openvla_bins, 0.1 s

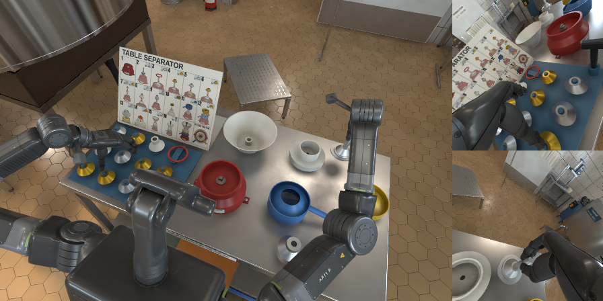R 418 -50 884, 0 60 80, 68 -59 45, 6, tips 15 35 124, 23 54 125, 7 59 125, -10 41 57, -22 41 51. L -356 28 873, -1 61 79, -80 47 -37, 96, tips 15 12 123, 21 -106 124, 4 -106 125, -13 -107 122, -28 -104 102. Base. Camera 810, 1 -61 -79

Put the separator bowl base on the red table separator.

117 139 119 128 128 128 0 129 129 127 128 128 128 128 127 128 128 128 128 128 128 128 128 128 128 128 128 128 255 128 128 128 128 128 128 128 128 128 128 128 128 128 128 128 128 128 128
